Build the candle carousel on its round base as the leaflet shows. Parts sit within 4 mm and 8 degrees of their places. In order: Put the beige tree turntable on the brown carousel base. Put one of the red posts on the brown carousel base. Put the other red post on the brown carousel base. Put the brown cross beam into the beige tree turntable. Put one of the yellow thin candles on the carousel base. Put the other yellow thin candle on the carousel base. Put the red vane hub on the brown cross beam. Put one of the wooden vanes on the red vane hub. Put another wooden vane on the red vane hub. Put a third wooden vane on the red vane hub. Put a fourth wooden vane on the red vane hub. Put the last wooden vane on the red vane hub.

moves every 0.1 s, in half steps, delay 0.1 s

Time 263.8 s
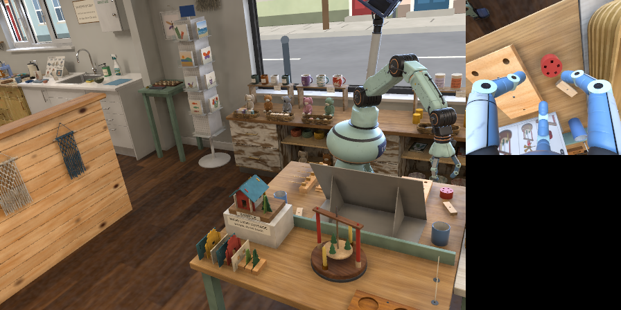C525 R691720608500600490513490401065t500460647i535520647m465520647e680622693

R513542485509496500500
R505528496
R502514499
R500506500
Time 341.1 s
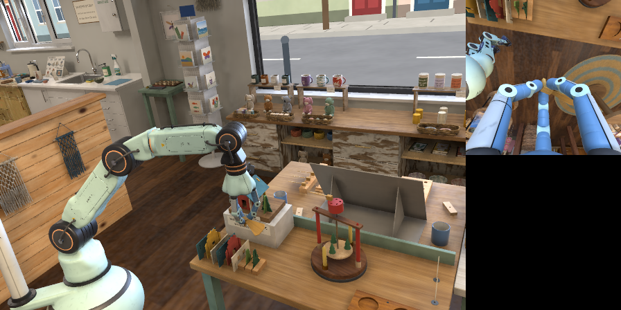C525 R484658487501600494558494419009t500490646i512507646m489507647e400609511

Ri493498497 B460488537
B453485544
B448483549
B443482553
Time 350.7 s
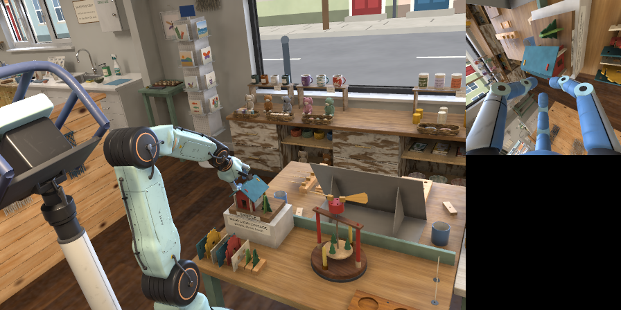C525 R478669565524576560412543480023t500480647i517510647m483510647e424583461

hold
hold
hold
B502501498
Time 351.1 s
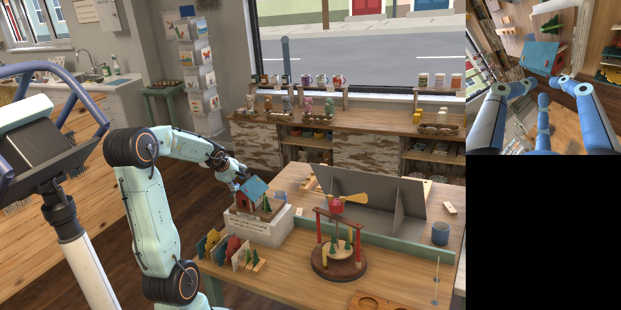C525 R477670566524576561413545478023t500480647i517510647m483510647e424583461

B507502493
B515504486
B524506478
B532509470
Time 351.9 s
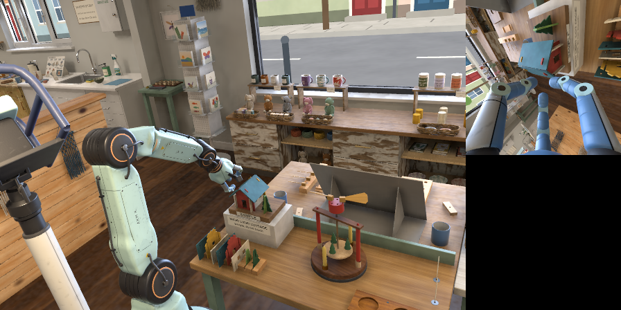C525 R473670565530576558411544488023t500480647i517510647m483510647e406583468

B560514443
B564515439
B566516437
B568516436
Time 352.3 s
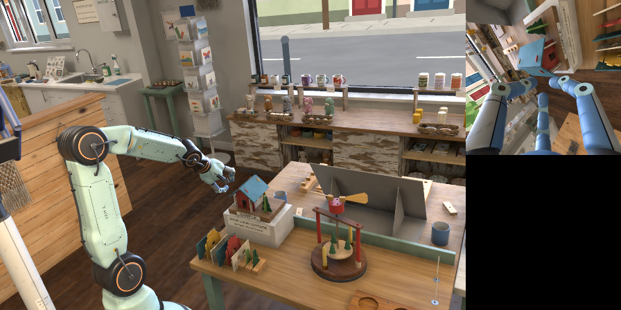C525 R466670565540576551411544505023t500480647i517510647m483510647e384583480

B569516435
B569516435
B566516437
B563515440
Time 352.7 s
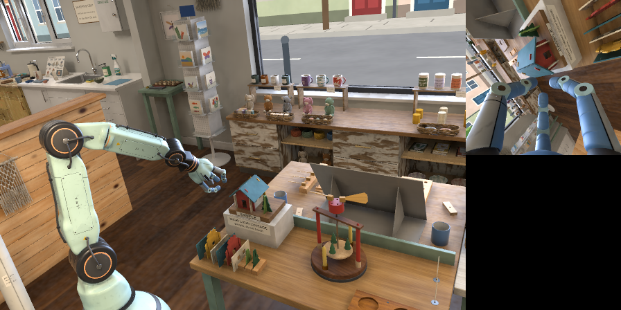C525 R459670566550576542413545522023t500480647i517510647m483510647e362583499

B561514442
B556514447
B550513453
B544511458
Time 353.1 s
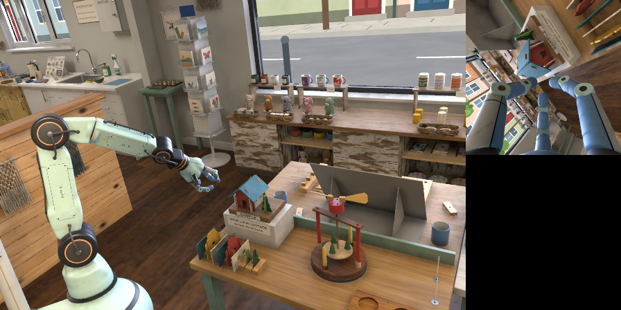C525 R454670568556576534418545536023t500480647i517510647m483510647e346583519

B538510463
B531508470
B523506478
B515505486
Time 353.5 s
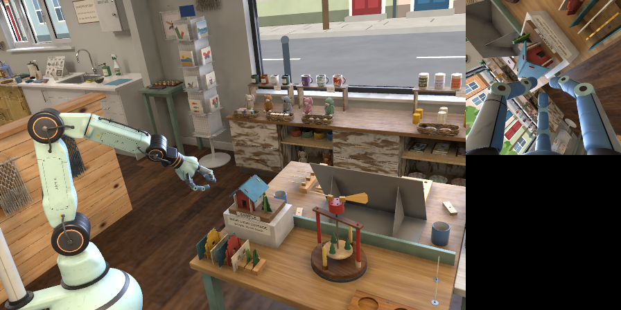C525 R450670570560576527423545545023t500480647i517510647m483510647e338583533

B507503493
hold
hold
hold
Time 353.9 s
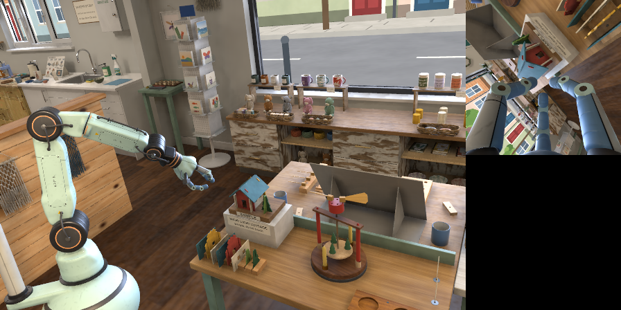C525 R449670571561576524425545548023t500480647i517510647m483510647e336583537

hold
hold
B502499498
B507497494
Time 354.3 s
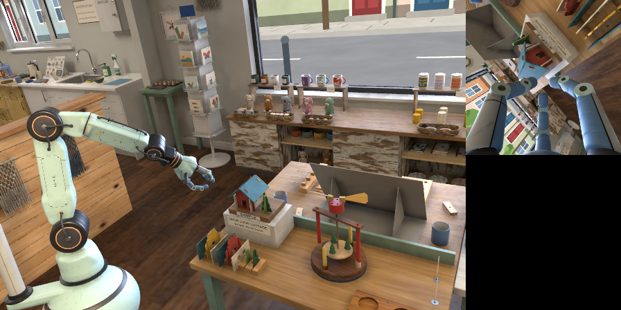C525 R449670570561576524425545548023t500480647i517510647m483510647e336583537

B515494488
B523491481
B529488476
B535486471
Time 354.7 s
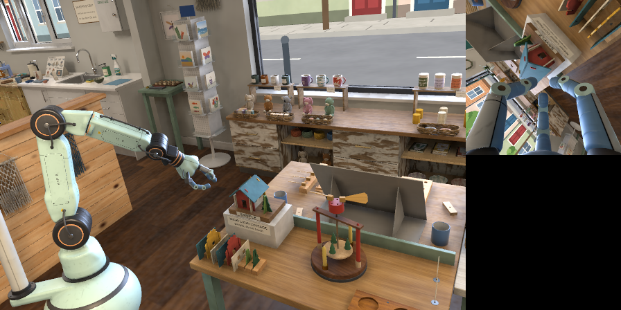C525 R451670571561576523426545550023t500480647i517510647m483510647e338583543

B541483466
B546480461
B551478457
B555476453
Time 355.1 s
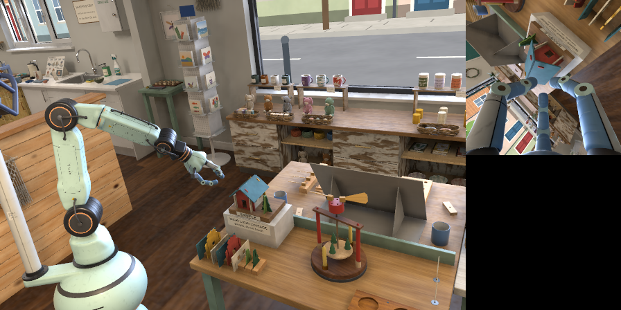C525 R460669578563576516432545558023t500480647i517510647m483510647e343583560

B558474450
B561473448
B563472446
B565471445
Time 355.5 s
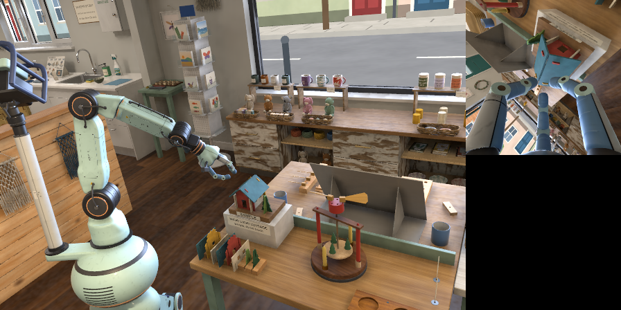C525 R471670584565576508440545566023t500480647i517510647m483510647e355583584

B565471445
B565471445
B563472446
B562473447
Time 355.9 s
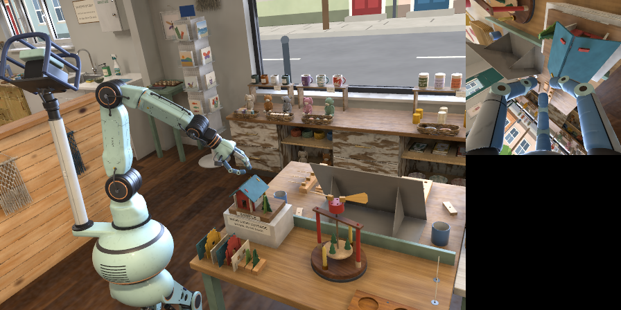C525 R488670590565576495453545576023t500480647i517510647m483510647e372583609

B560474449
B556475452
B552477455
B549479459
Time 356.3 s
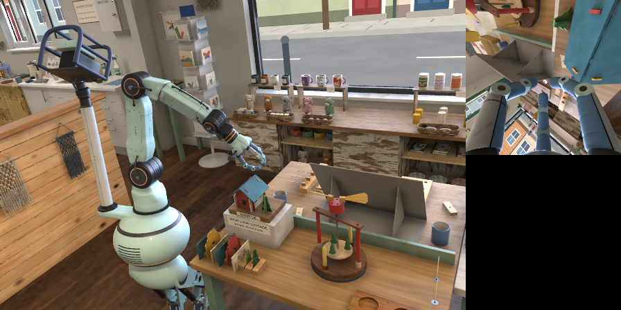C525 R503670593564576485466545583023t500480647i517510647m483510647e392583629

B544482464
B538484468
B532487472
B525489478
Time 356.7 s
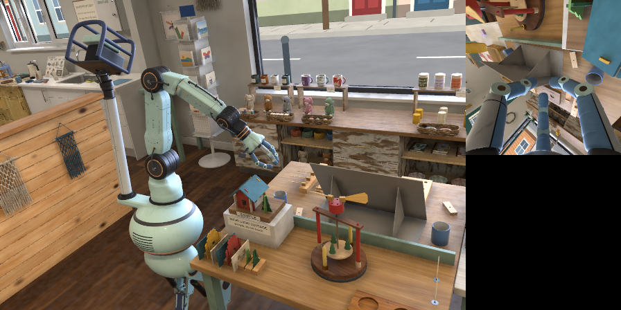C525 R515670593561576478476545586023t500480647i517510647m483510647e408583642

B519492484
B512495490
hold
hold
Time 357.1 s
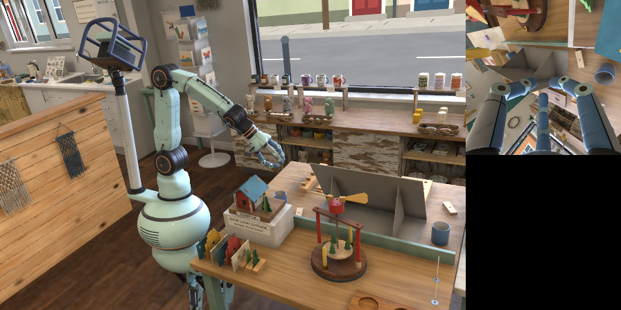C525 R520670592560576475480545587023t500480647i517510647m483510647e416583647

hold
hold
hold
hold
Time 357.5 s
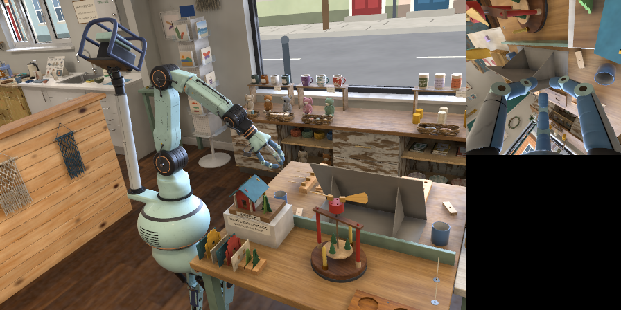C525 R519670591560576475480545587023t500480647i517510647m483510647e416583647

hold
R511496506
R526492515499498503500
R543490527500496504500
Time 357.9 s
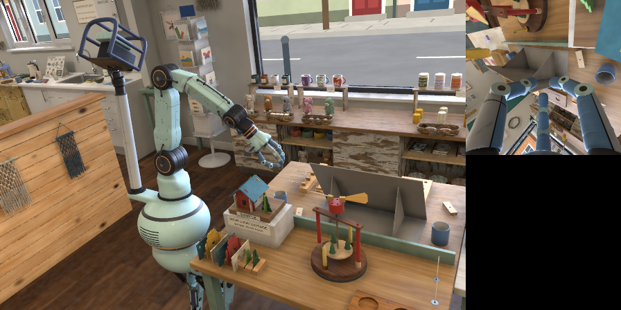C525 R520670592560576475480545587023t500480647i517510647m483510647e416583647

R556488538499494503500
R570492554499490503500
R578494568500488500500
R578502577503484497500
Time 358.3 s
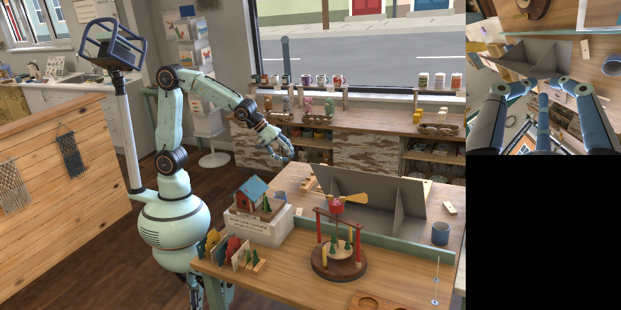C525 R532667601559577477475545586023t500480647i517510647m483510647e422584646

R576508582506480493500
R569516586506480489500
R561524589505480487500
R554532592503478488500
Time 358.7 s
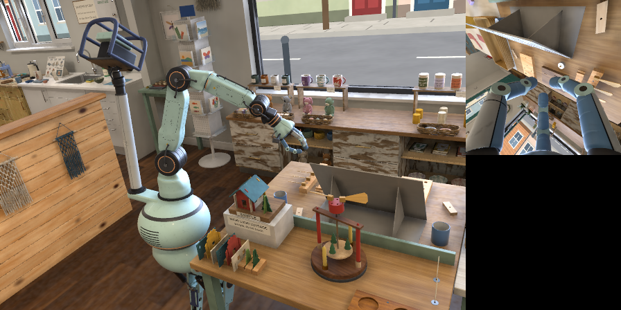C525 R549669619565575487466544583023t500480647i517510647m483510647e432587646

R548540593502478490500
R543548592500480496500
R538552590499480503500
R532556591496480511500
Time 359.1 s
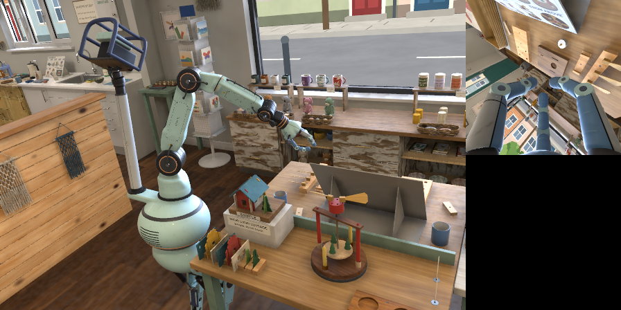C525 R560677639570572498456545578023t500480647i517510647m483510647e441591649

R527564591494482520500
R523570586492484532500
R518576580491486539500
R513578569490486546500
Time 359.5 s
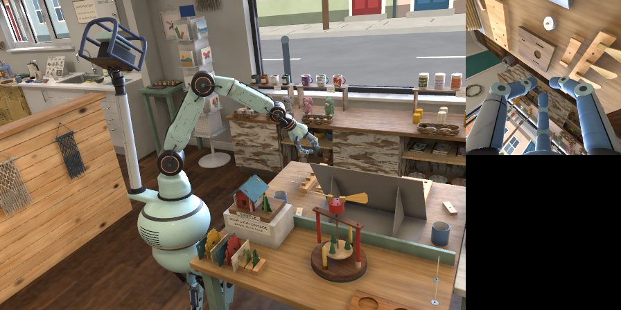C525 R565689656561579503442542570023t500480647i517510647m483510647e454598654

R510582561490486551500
R507584551491488548500
R503586542493490544500
R502578530496492535500
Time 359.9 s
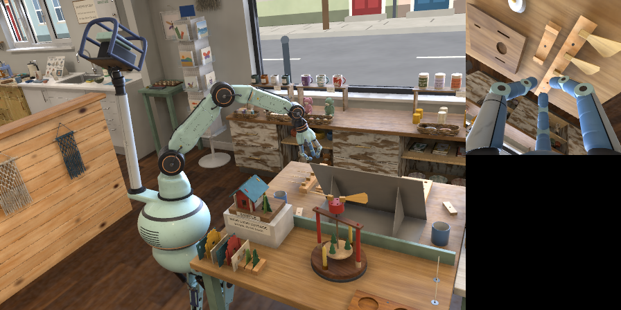C525 R567710672526597500422521560023t500480647i517510647m483510647e472616660

R501568517498494525500
R501548506499496513500
R501534502
R500516500501500502500
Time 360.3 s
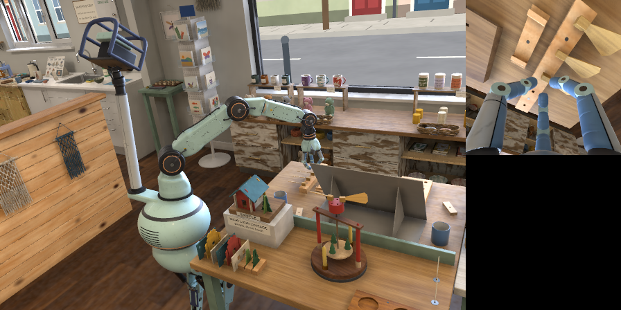C525 R567724677506600498417506556023t500480647i517510647m483510647e483634663

hold
hold
hold
R500506500
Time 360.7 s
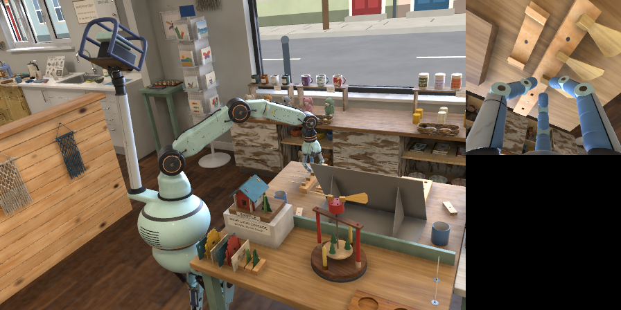C525 R567727677505600498417505555023t500480647i517510647m483510647e484635663

R500514500
R498522501
R497524499
R499520498
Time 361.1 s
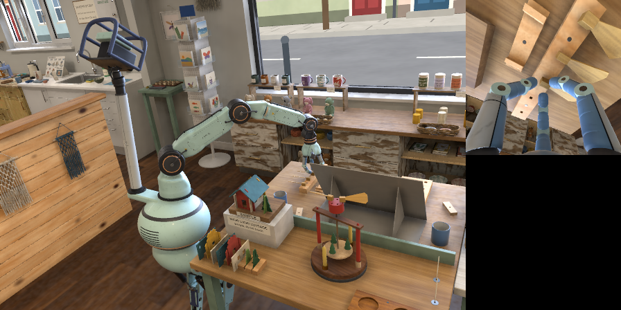C525 R566730677505600498417505555023t500480647i517510647m483510647e484636663

R500514500
R500508500
hold
hold
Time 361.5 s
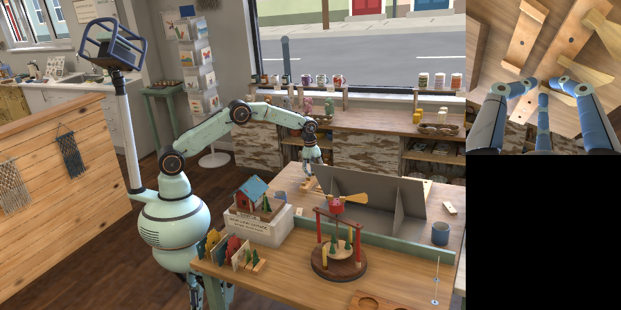C525 R566733677505600498417505555023t500480647i517510647m483510647e485638663

Rt500505500i495497500m505498500
hold
Rt500505500i495497500m505497500
Rt500505500i495497500m505497500
Rt500505500i499499500m501499500
